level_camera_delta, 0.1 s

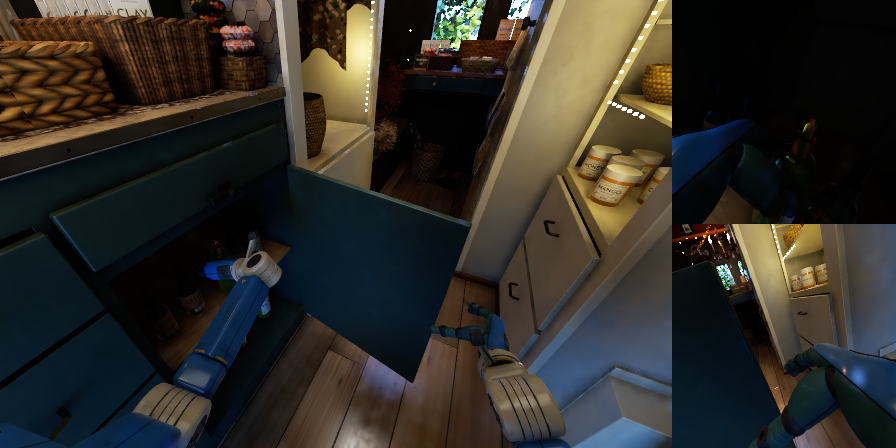R 261 504 348, -42 53 74, 87 0 49, 96, tips 15 -12 123, 21 106 124, 4 106 125. L -346 553 576, -35 51 79, 92 1 40, 52, tips 16 -10 124, 21 -76 126, 5 -77 125. Base. Head 6 36. Camera 1095, 0 58 81, 100 0 0

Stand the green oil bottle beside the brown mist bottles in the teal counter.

R500500500 L499502500500500500485t502478497i499513497m500507498 B500500500
